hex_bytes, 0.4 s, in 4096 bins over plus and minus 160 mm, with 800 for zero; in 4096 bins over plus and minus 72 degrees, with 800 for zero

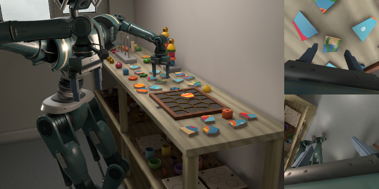R -184 337 999, 0 100 0, -44 0 -90, 110. L 94 547 1874, 1 100 0, 83 -1 -56, 78. Base. Camera 597, -1 33 94, 100 3 0

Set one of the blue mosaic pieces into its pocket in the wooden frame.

8008008008008008000008127EA8518007EE8044AE800800800
